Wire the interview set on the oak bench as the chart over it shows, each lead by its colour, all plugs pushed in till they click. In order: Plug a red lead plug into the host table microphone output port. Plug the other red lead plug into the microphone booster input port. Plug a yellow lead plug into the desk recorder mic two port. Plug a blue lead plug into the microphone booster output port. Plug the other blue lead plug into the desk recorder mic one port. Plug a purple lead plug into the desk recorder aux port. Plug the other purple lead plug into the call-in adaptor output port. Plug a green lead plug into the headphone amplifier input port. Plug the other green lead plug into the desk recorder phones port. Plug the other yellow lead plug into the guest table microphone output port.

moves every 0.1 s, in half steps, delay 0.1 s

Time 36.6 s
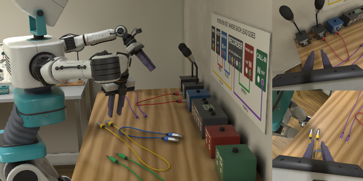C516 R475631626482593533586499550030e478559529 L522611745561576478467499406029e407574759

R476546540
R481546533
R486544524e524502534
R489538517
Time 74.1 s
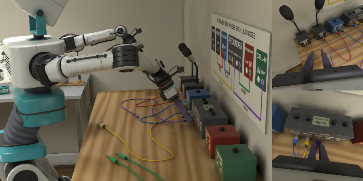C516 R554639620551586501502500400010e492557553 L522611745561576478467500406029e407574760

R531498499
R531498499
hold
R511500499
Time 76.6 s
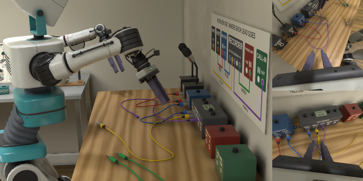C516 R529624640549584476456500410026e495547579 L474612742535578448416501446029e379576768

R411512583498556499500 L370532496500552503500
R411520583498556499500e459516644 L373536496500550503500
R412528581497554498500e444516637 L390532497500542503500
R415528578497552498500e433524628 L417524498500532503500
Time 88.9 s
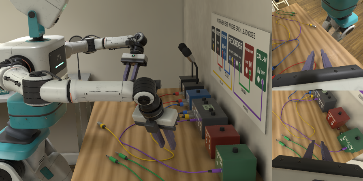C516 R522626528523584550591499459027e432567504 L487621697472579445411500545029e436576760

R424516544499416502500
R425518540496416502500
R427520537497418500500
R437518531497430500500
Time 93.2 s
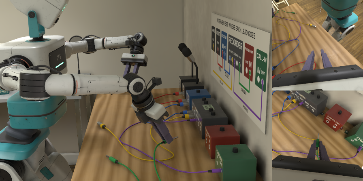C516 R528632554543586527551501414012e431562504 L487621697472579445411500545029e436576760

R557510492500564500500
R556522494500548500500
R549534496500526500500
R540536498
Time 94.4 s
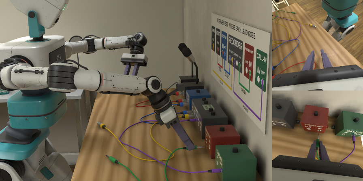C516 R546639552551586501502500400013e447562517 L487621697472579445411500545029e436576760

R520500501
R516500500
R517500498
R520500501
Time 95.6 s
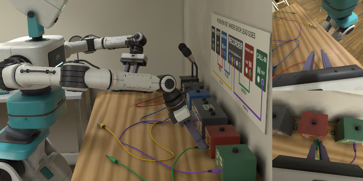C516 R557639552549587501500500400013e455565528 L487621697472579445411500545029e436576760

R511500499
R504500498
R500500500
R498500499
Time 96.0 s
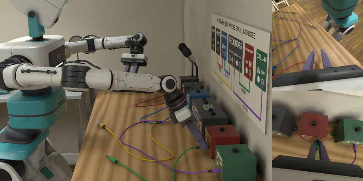C516 R558639552550587500500500400013e455565527 L487621697472579445411500545029e436576760

hold
hold
R498500499500500500514
hold
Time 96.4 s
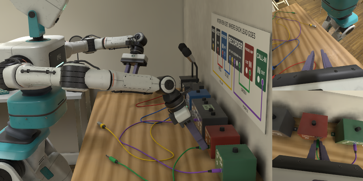C516 R558639552551586501500500400012e454565526 L487621697472579445411500545029e436576760

hold
hold
hold
hold
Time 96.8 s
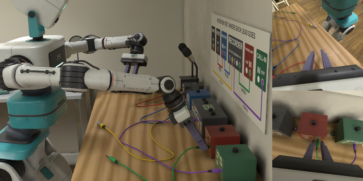C516 R557639552551586500500500400026e454565526 L487621697472579445411500545029e436576760

R492486501
R477462500
R458446498500488500500
R440444495500470500500
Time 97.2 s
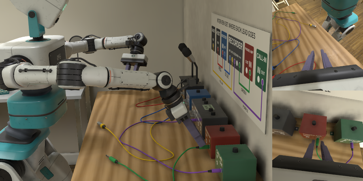C516 R554633552551586501501500400026e452562524 L487621697472579445411500545029e436576760

R429458492500450500500
R423476490502430501500
R419490489502420501500
R416494487500416500500
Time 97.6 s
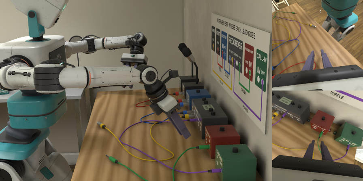C516 R539625550547586521542500409026e439561510 L487621697472579445411500545029e436576760

R416498487500416500500
R414500485502416501500
R413506484502416501500e491510493
R413510481502416501500
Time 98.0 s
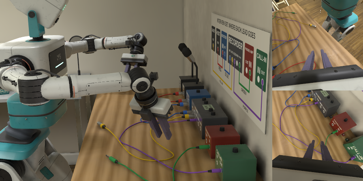C516 R520625547526586544587499451026e429566503 L487621697472579445411500545029e436576760

R411514480502416501500
R409518479500414503500
R412520476499416502500
R415522475499418502500
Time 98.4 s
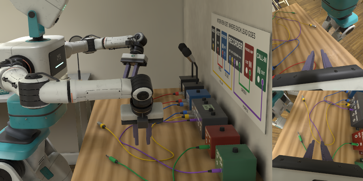C516 R501628542495586551599499512026e429568503 L487621697472579445411500545029e436576760

R425520478500428503500
R443516482500446503500
R464512487502466501500
R484504495500484500500
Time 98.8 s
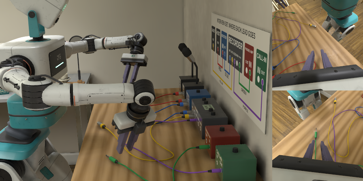C516 R487632537472586543583500555026e431570503 L487621697472579445411500545029e436576760

hold
R500500500
hold
hold
R485516519
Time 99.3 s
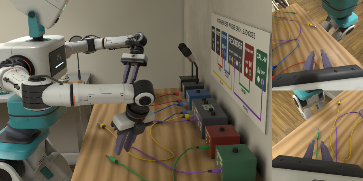C516 R485632537470586542581500559026e431570504 L487621697472579445411500545029e436576760

R470534537
R466542542e477508487
R470542537e486506492
R478540528502500501500
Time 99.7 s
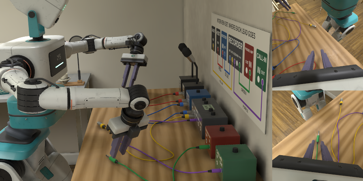C516 R480638543470586541581500559026e427572501 L487621697472579445411500545029e436576760

R484536520
R491522511
hold
hold
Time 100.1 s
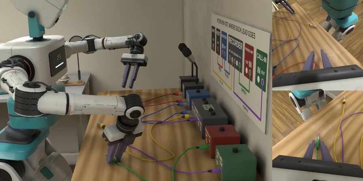C516 R477645548469585542581500559026e426574501 L487621697472579445411500545029e436576760

R500500500500500500473
hold
hold
hold
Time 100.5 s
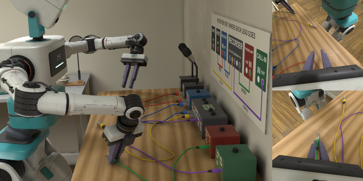C516 R477645548470586542581500559013e426574501 L487621697472579445411500545029e436576760

R502494501
R506472505
R514446511500504500500
R530436527500520500500
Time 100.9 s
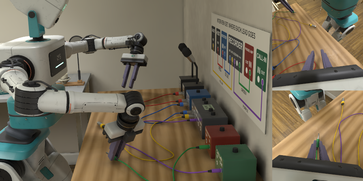C516 R478641548470586542581500558012e426573501 L487621697472579445411500545029e436576760

R546442542500540500500
R563460556500560500500
R575476563500574500500
R580486566501580498500e502488501
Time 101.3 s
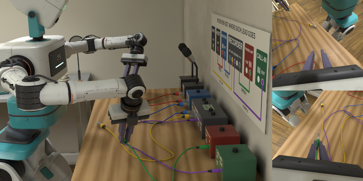C516 R489631558486586549596501527012e427570501 L487621697472579445411500545029e436576760

R582490563501584498500e502484501
R582490561501584498500e512486507
R581494559501582498500e518478512
R576498556501580498500e532472523
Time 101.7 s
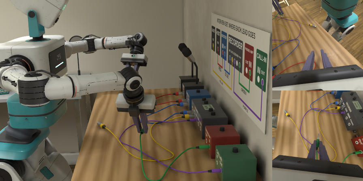C516 R507628572517586548594501466012e429567503 L487621697472579445411500545029e436576760

R573500553501576498500e545472533
R571504549500576497500e558472546
R569508548498576499500
R570510551498576499500
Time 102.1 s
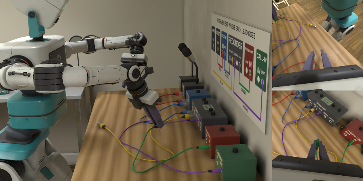C516 R522629584540586531560501420012e439561510 L487621697472579445411500545029e436576760

R571510549498578499500
R569518542500570497500
R565528531500552497500
R556536517498530499500
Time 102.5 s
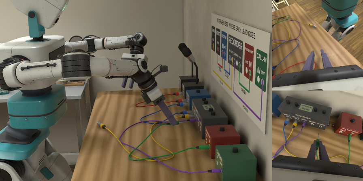C516 R537632594551586506511501401012e455557530 L487621697472579445411500545029e436576760

R547538505498512499500
R532530498
hold
R504502498
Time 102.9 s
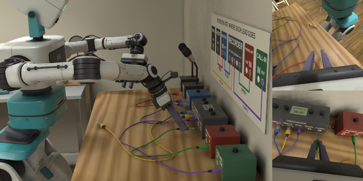C516 R546639596551586501502500400012e462562541 L487621697472579445411500545029e436576760

hold
R500502500
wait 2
R501500498
R511500499
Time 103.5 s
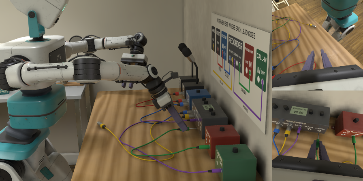C516 R546639596552586501502500400012e462563541 L487621697472579445411500545029e436576760

R520502501502502501500
R520502501
R516500500
R517498498
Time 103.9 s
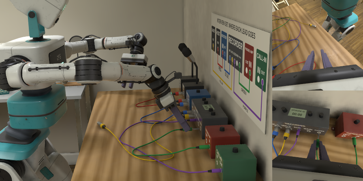C516 R549639596551586501501501400012e463564543 L487621697472579445411500545029e436576760

R520498501
R523500500
R523500500498500499500
R527500498
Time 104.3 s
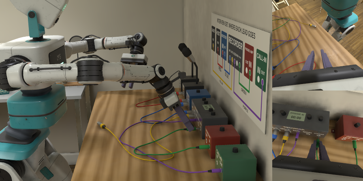C516 R553639596550586501501501400012e464565546 L487621697472579445411500545029e436576760

R528500500
R537500499
R540500498
R528500500
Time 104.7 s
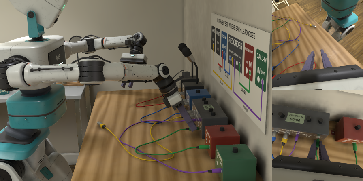C516 R556639596549587501501500400012e465566550 L486621697472579445411500545029e436576760

R518500499
R511500499
R504500498
R500500500
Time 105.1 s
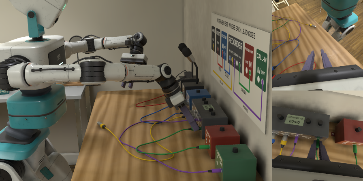C516 R557639596549587501501500400012e465567551 L487621697472579445411500545029e436576760

R498500499
hold
hold
R497500500500500500511
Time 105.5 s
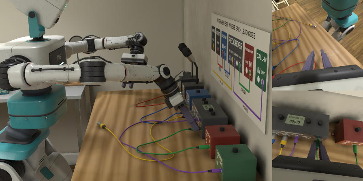C516 R557639596551586501502500400012e465566549 L487621697472579445411500545029e436576760

hold
hold
hold
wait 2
R498496499 L498500496500504500500
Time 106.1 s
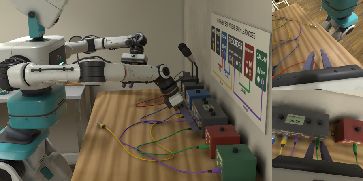C516 R557639595551586501501500400023e465566549 L487621697472579445411500545029e436576760

R487476500 L492498475500518500500
R473454496e489460476 L483496448501538498500
R460444483 L474494423501558498500
R448444466 L468494405501572498500
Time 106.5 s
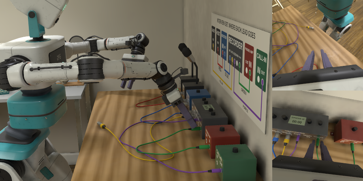C516 R554634595551586501502500400023e464562546 L485621691464579450418500558029e442578757

R440454437500502503500 L467496397500578500500e608510407
R433464414501502506500 L467498397500580500500e606478393
R431470404501502508500 L469502398501582498500e595458381
R432472402499502507500 L473506399500582497500e585442368
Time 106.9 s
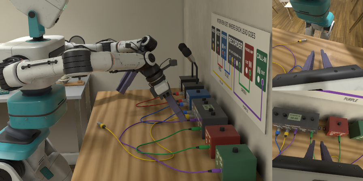C516 R541623583550586500501500400023e454554530 L478620670443579478464500593029e465578738

R432474399499502507500e462498454 L474514398498580499500e569436353
R430478398499502507500e419502425 L476518399498580499500e551438341
R432470399502502504500e411500426 L477522397497580498500e528438328
R429474400501502506500e412506437 L478532396498580496500e504450319
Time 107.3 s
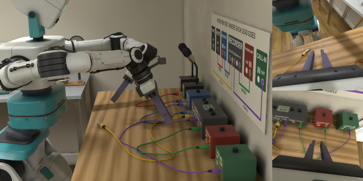C516 R527617561546589499499500400023e439552512 L473622648441579515525500597029e480565705

R435474405499502507500e416510448 L484536398498578496500e485482324
R439476410499502507500e423512459 L486536402497574498500e471510341
R451482430 L487530420497560500500e465516377
R466488453500502503500 L491520441498544499500e468516415
